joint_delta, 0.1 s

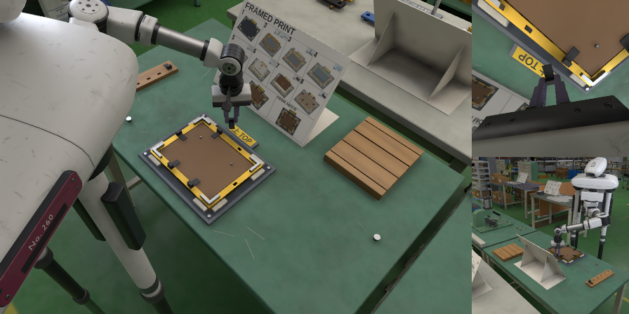R joints -27 98 105 111 88 73 77, 653 -202 67, -1 0 -100, -36 93 0, 17. Torso joints 673. Base. Camera -121 -432 931, 58 16 -80, 28 -96 1

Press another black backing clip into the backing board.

R520504493537504505632483 B500500500
